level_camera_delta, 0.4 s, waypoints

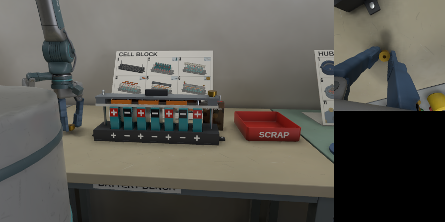R -337 256 804, 0 100 -1, -73 0 -68, 24. Base. Camera 1079, 0 25 97, 100 1 0

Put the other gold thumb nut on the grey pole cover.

R540417488501444500476 B500500500
